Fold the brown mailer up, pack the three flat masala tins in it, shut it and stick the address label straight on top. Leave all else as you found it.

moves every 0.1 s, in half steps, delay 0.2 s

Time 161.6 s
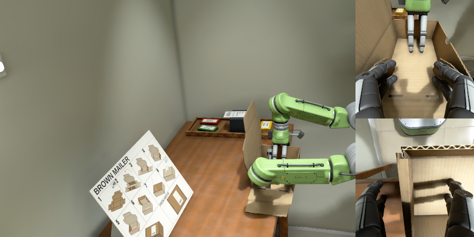C522 R587708623499600499466498406126t518426647i518574647m482574647r482426647e662662615 L570701581529556578593501464083t518549647i518451646m482452646r482548646e627657522

L470494400504502504500
Rt499502500 L488486413509504513500t500499500i500502500
L509478437516508521500t500498500
L523478458520510528500i500503500
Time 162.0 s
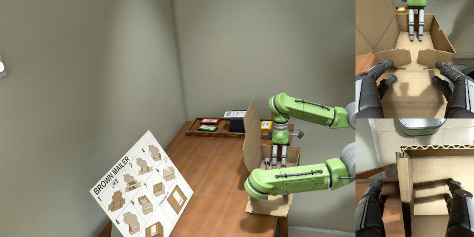C522 R587708623499600499466499406126t519426647i518574647m482574646r482426647e662662615 L564700561528554579593504464088t518551646i518448646m482451646r482549646e623654514

Rm500495502 L528486467521510529500
L531494473521508529500
Re504506497 L530502479521508530500e541530489
Ri500495501 L531510482521508530500
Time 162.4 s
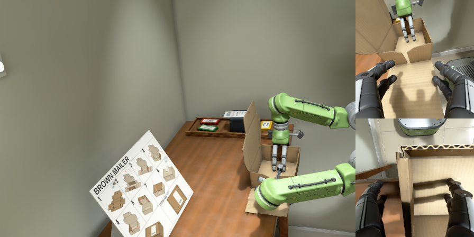C522 R587708623499600499466498406126t518426647i518574647m482574646r482426647e662662615 L569696551522547585587529461083t518550646i518450646m482451646r482549646e631657510

L532514485521508530500
Rt500503501m500496503 L533516488520506532500
L532518489520506532500
L532518489518506531500
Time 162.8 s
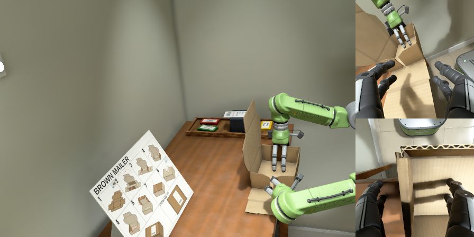C522 R587708623499600499466498406126t518426646i518574646m482574646r482426647e662662615 L575697548517540590577552462083t518549646i518451646m482451646r482549646e638662509

Rt501503501i500496502 L533518488518506531500
L533518488519508530500
Ri500496503 L530520488521508530500
Rm500495501 L528520489520506532500
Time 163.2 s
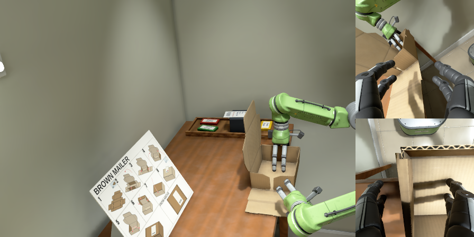C522 R587708623498600499466498406126t518426646i518574646m482574647r482426647e662662615 L583701545512529595557577470083t518549646i518451646m482451646r482549646e647668508

L525526490517504533500
Rr500501500 L521532495515502532500
Rt500503501 L514538498514502534500
Ri500496501 L507544499513500536500
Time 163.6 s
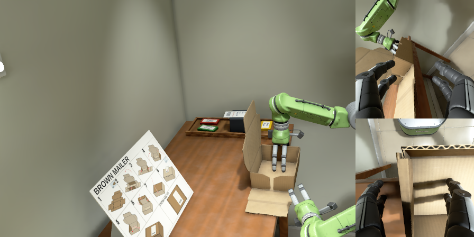C522 R587708623499600498466498406126t519426646i518574647m482574647r482426647e662662615 L589706542510518598534592480083t518549646i518451646m482451646r482549646e651672508

L504548500512498535500
L497560505512498530500
L489576513508498524500
L470574521504498515500
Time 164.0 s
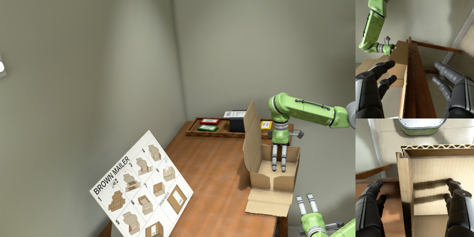C522 R587708623499600498466498406126t519426646i518574647m482574647r482426646e662662615 L590715542507511599512599489083t518549646i518451646m482451646r482549646e651676507

Rr500501501 L443554529501498507500
L444512528
L468462515
Rt499503502 L492432512
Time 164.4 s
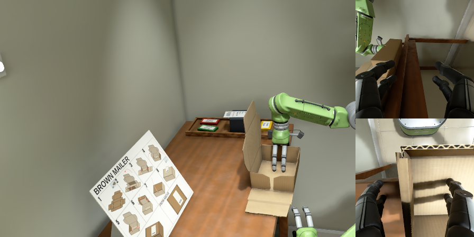C522 R587708623499600498466498406126t519426646i518574647m482574647r482426646e662662615 L583729546505505600500600495083t518549646i518451646m482451646r482549646e638679504

Rr500502501 L504426515
L508434524
Rm500496502 L511440532
L509456527m500496500
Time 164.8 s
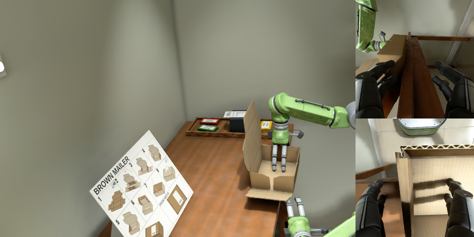C522 R587708623499600499465498406126t518426647i518574647m482574647r482426647e662662615 L580716550504507600500600493083t518549646i518451646m482453647r482549646e645678508

Rt500503501 L504478513m500494500
Rm500496501 Lm500493500
Rt500503500 Lm500493500
Lm500493500
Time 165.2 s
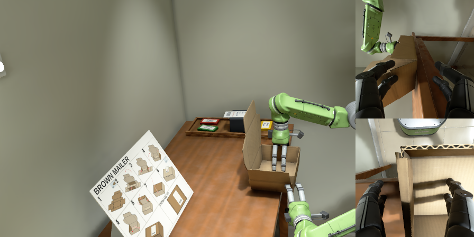C522 R587708623499600499465498406126t518426647i518574647m482574647r482426647e662662615 L581708554504507600500600493083t518549646i518451646m482455646r482549646e649678510

L498490499497504501500t500494500i500506500m500505500r500494500
L496474494494510504500t500488500i500512500m500512500r500488500
Rr500502500 L495462488491514504500t500488500i500513500m500512500r500487500
L495460488491514504500t500491500i500511500m500505500r500489500
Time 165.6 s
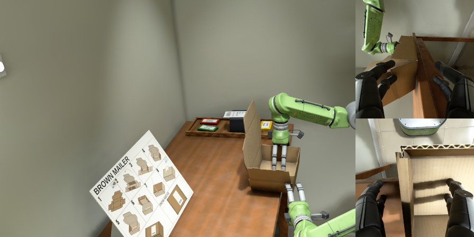C522 R587708623499600499466498406126t518426646i518574647m482574646r482426647e662662615 L581706554506508599499600492077t518546646i518453646m482456647r482546646e647677510

L495460488491514504500t500496500i500505500m500503500r500495500
L495458488494514504500t501500500i500501500r500499500
Rt500503502m500496502 L491464491496512509500t500493499i500510499m500510499r500490499
L491480496499510520500t500485497i500521495m500519495r500479495
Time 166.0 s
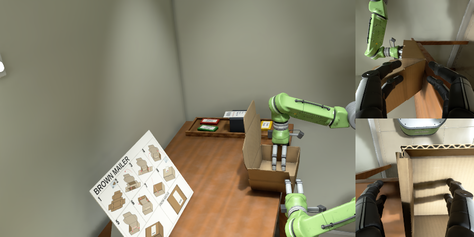C522 R587708623499600498466498406126t518426646i518574646m482574646r482426646e662662615 L580699551515514598495599486055t518536647i518465646m482467646r482535646e643673509

Rr500502501 L490488497502508528500t500480495i500528492m500524492r500472492
L488492496503506530500t500504501i500493501m500489502r500507501
L488492496502506528500i500484504m500477505r500516504
L487492498502506528500m500471506
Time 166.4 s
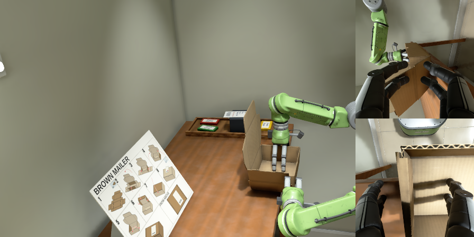C522 R587708623499600499466498406126t518426647i518574647m482574647r482426646e662662615 L578693549520518596478597486017t519519643i518486641m482488641r482513641e638670508

L487492498504506529500m500480503
L490492497504506529500m500487501
L476492508499504520500m500493500
Rt500503501 L450494529494502504500m500497499
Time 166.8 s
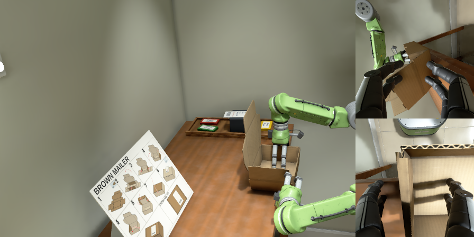C522 R587708623499600499466498406126t518426647i518574647m482574647r482426646e662662615 L575692548520520596460591490049t519532646i518468646m482462647r482532646e636670507

L452496543487502489500m500501499
Rr500501502 L480498544483500476500m500504500
Rt500502501 L504498542481500470500m500505500
L514496543482500469500m500506500
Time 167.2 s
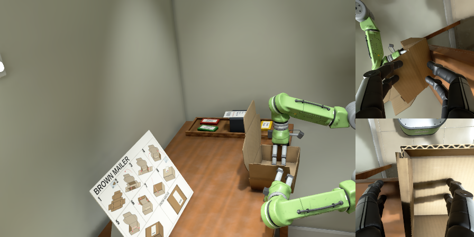C522 R587708623499600499466498406126t518426647i518574646m482574647r482426646e662662615 L567691553522524594455588488050t519533646i518467646m482457647r482533646e628667508

L520494550480500468500m500506500
Rt500502500r500502500 L524492555479500470500m500505500
L522494549479500480500m500504500
L515498532474498498500m500503500
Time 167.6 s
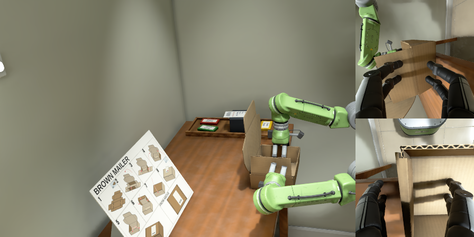C522 R587708623499600499466499406126t519426647i518574647m482574647r482426648e662662615 L570690564530532590479594473050t519533646i518467646m482464647r482533646e628665514

Rr500502500 L509500518470498510500m500502500
L507500513468498515500
L506502514467500517500i500498501
L506504514468500520500m500499500
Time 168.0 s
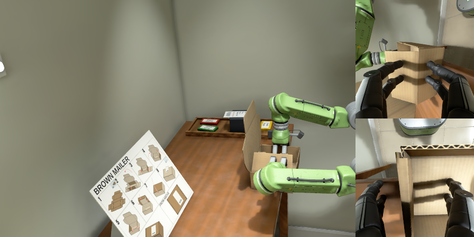C522 R587708623499600498466498406126t519426646i518574647m482574647r482426647e662662615 L573690569529549582481587455049t519533646i518468646m482468647r482533646e632665517

L507504513468498520500
L507504513467498517500i500498501
Rt499502501 L505506512467498517500
L505506512469498518500i500499501
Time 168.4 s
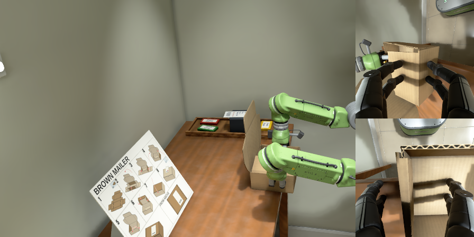C522 R587708623499600498466498406126t519426646i518574647m482574647r482426646e662662615 L574691571520571568471570435050t519533646i518467646m482468647r482533646e636665521

Ri500496502 L504506509469498518500
L504508509466496519500
Rt500502501 L504508511466494519500i500501500
L503510508469496518500
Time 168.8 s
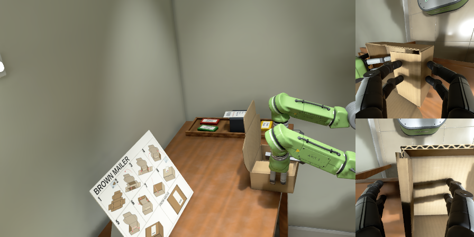C522 R587708623499600499465498406126t518426646i518574647m482574647r482426646e662662615 L575693573509587549465548420052t519533646i518465647m482467647r482533646e639666525

L503510508470496516500i500502500
Rt500502501r500502501 L503510508469496518500
L503508508469496518500i500502500
Rt500503501 L503510508469494518500
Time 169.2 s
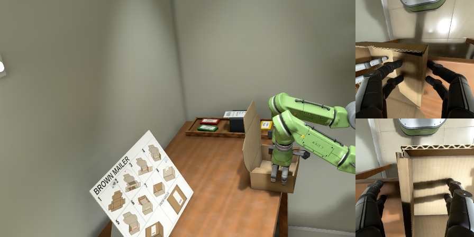C522 R587708623499600499465498406126t518426647i518574647m482574647r482426646e662662615 L575695574495596527463523410051t519533646i518466647m482467647r482533646e642667530

L501508507475496514500
L500506504487498507500i500502500
Rr500502501 L500504500
hold
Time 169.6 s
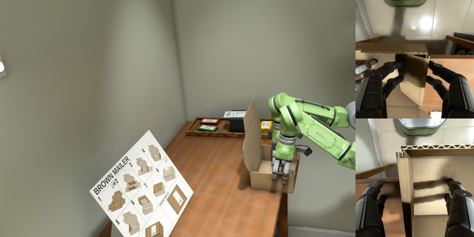C522 R587708623499600499466498406126t518426647i518574647m482574647r482426647e662662615 L575696575484598507464501407051t519533646i518466647m482467647r482533646e644668534

Rt500503502
L500506500t500495500i500501500m500505500r500495500
L499514497
Rt500503501i500495501 L496518494t500495500m500505500
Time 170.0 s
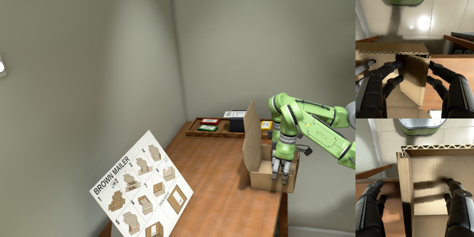C522 R587708623499600499466498406126t518426647i518574647m482574647r482426647e662662615 L575696575483598506465500406051t519533646i518466647m482467647r482533646e644668534

L497520492t500501500m500505500r500501500
L496522494m500505500
Rt500502501 L496522494t500499500i500502500m500501500r500499500
Ri500495502 L497520492t500492498i500510498m500508498r500490498
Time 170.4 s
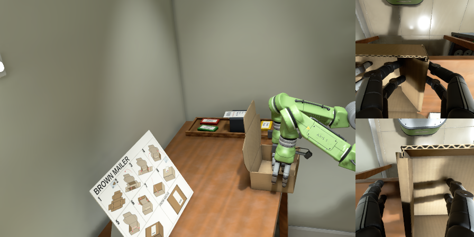C522 R587708623499600499465499406126t518426647i518574646m482574647r482426647e662662615 L575700574483598507465500406046t519529647i518467647m482473646r482529646e645670533

Rt500502500 L497518492
L497514492t500494499r500491498
L496506494t500496500i500505499m500506499r500495499
Rt500502501i500495503 L496500494t500496500i500505499m500507499r500495499
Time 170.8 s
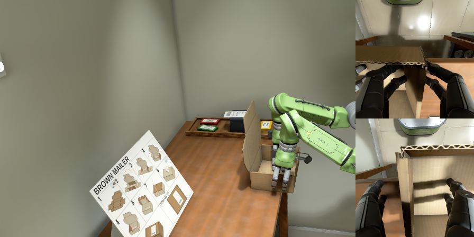C522 R587708623499600499465499406126t518426647i518574646m482574647r482426647e662662615 L574703572483598507465500406034t519523645i518473646m482478645r482523645e646672532

Rm500495501r500501500 Lt500495499i500507498m500509498r500494499
Ri500494503 L497498492t500495499i500509498m500511498r500493499
Rt500501501m500494502 L496498491t500495499i500510498m500512497r500492498
L497498492i500511497m500513496r500492497
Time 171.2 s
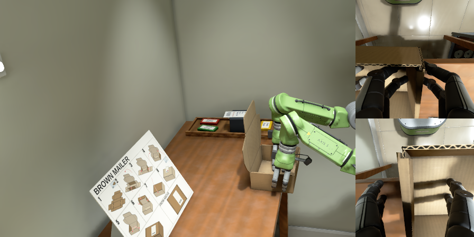C522 R587708623499600499465498406126t518426647i518575647m482575646r482426647e662662615 L574704571483598507464500407025t519518645i518476645m482480645r482517644e646672532

Lt500495498i500512496m500515495r500491496
Ri500492503 Lt500495498i500513496m500516494r500490496
Rr500502501 Lt500494498i500515496m500517494r500489496
Rt500502500m500493503 Lt500493497i500516495m500519493r500488495
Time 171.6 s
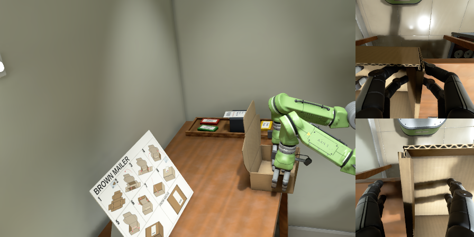C522 R587708623499600499465499406126t518425647i518576646m482575646r482426646e662662615 L574704571483598507465500407023t519516645i518477645m482480645r482516644e646672531

Ri500491503 Li500517495m500519493r500486495e492508503
Lt500492497i500517494m500520492r500485494
Rm500492503 Lt500491496i500518493m500521491r500484493
Ri500490503r500503501 Lt500490496i500519493m500522491r500483493
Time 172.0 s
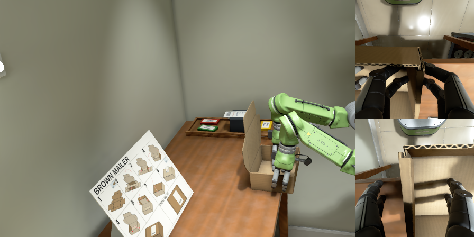C522 R587708623499600499465498406126t518425646i518576646m482575646r482425646e662662615 L574704571483598507465500407021t519515644i518479645m482481645r482516644e645673532

Lt500489495i500520492m500523490r500482492
Li500518493r500481492
Rt500503502r500503502 Lt500490495m500519491r500482491
Ri500490504 L499492502t500487495i500514495m500519492r500478490
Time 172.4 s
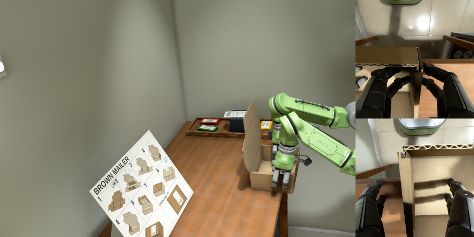C522 R587708623499600499465498406126t518425646i518575646m482575646r482425646e662662615 L574704570484598506465500406013t519513644i518485644m482486644r482513644e645673531

Rt500504502m500492503r500504502 L499488502t500486495m500520491r500477489
L501488503t500486494i500516493m500522490r500477488
L501488503t500486493i500518491m500524487r500476486
L501488503t500485492i500519490m500525486r500475485
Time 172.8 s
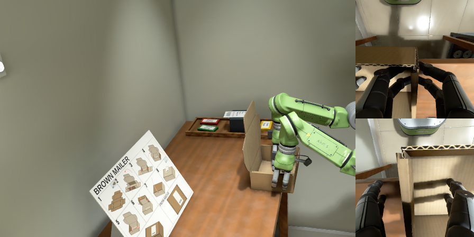C522 R587708623499600498465498406126t519425647i518574646m482574646r482425647e662662615 L573703570483598506465500406004t519509643i518489643m482490644r482509643e645672532

Rr500504501 L501488503t500484491i500520489m500526485r500474484
L501488503t500483491i500521489m500527484r500473483
Lt500482490i500522488m500528483r500472482
Ri500489504 Li500523487m500529482r500471481
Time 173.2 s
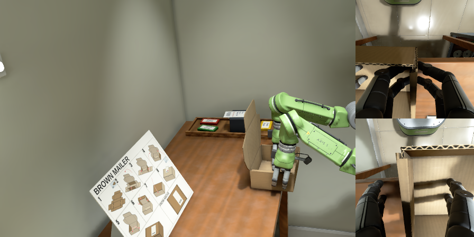C522 R587707623498600497466497406126t519426647i518575646m482574646r482426647e662662615 L574702570483598506465500406004t519509643i518490643m482490644r482509643e645672532

hold
Rm500491504r500502501 L499498502
L499502502
L502504501
Ri500489504 L502504501
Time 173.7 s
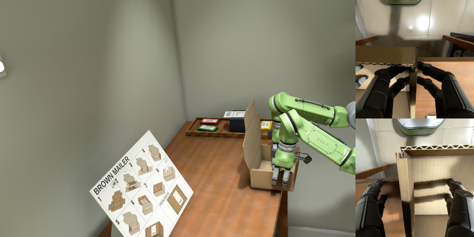C522 R587707623498600497466496406126t519426647i518575646m482574646r482427647e662662615 L573702570483598506465500406004t519509643i518490643m482490644r482509643e645672532

Rt499503501m500492503r500502501 L501504503
hold
hold
Rt500503501m500493502
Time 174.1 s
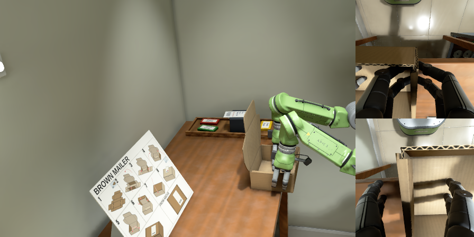C522 R587708623498600498465498406126t518425647i518574647m482573647r482426647e662662615 L573703570483598506465500406004t519509643i518490643m482490644r482509643e645672532

Li500522488r500470481
R508496502
R508452502m500493502
R504408497t500501500i500493502m500495501r500501500
R499388493t500498499i500504498m500504498r500499499
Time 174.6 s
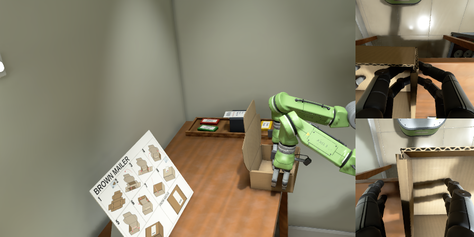C522 R587703623500600499465499406122t518428647i518566650m482568649r482428648e662659615 L573703571483598506465500407003t519509643i518490643m482490644r482509643e645672532

R487408473i500508497m500507498r500498499e478418491 Le500502500
R459446444i500509497e461430480 Le499504502
R439476425
R431492414
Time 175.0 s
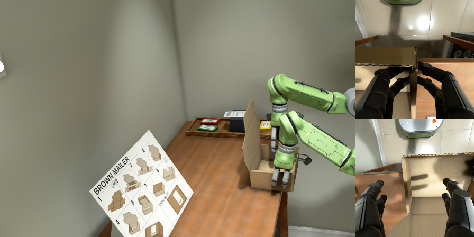C522 R585685619500600500465500406126t518426647i518570648m482572647r482427647e659647614 L573703570483598506465500406003t519509643i518489643m482490644r482509643e645672532

R430498411
R432498412
R448496434
R478496469
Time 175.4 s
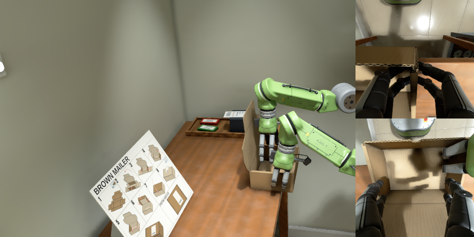C522 R568684598501600500465501406126t518426646i518574647m482574647r482426647e643636605 L573703570483598506465500406003t519509643i518490643m482490644r482509643e645673532

hold
R504500502
hold
R502510501 Lt500486493i500516493m500524487r500476486
